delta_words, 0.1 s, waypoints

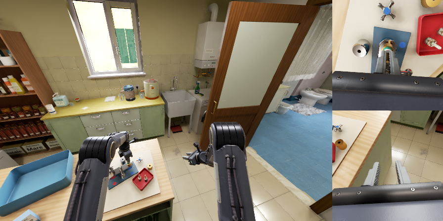R 143 684 525, -51 64 58, 75 0 66, 34. L -276 712 512, 0 100 0, 64 0 -77, 5. Base. Camera 824, 0 50 86, 100 0 0

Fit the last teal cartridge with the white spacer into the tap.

R away 1 tipaway 0 L down 11 near 1 ccw 1 close 5 B500500500
